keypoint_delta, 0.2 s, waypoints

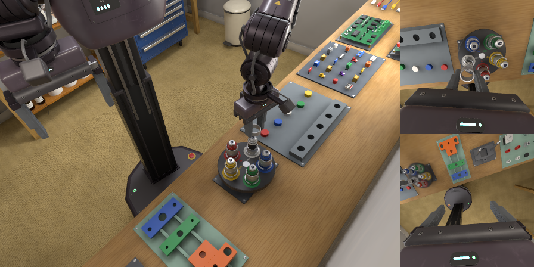R -250 323 336, 0 100 0, -83 0 -55, 110. L 90 586 500, 0 100 0, -82 0 -58, 33. Base. Camera 1581, -8 76 64, 99 10 0

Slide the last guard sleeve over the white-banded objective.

R500500500500500500500500500 L496506496508500506491500494 B500500500
